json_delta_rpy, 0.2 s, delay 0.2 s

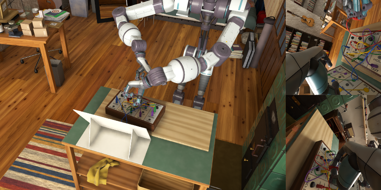R 640 -264 1002, 55 -17 -82, 29 96 0, 0, tips 24 44 134, 28 70 137, 9 56 78. L 882 -234 1051, 46 -20 -87, 40 92 0, 35, tips 23 -20 140, 23 -96 141, 9 -54 93. Base. Camera 1869 211 2044, -71 -26 -66, -38 92 4

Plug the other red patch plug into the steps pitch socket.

{"right": {"position": {"x": 7.9, "y": -19.2, "z": -3.0}, "rotation": {"roll": -0.8, "pitch": -4.1, "yaw": 6.3}, "thumb": {"thumb_x": 1.1, "thumb_y": -0.2, "thumb_z": -0.2}, "index": {"index_x": 0.8, "index_y": -0.7, "index_z": -0.9}}, "left": {"grip": 0.30}}
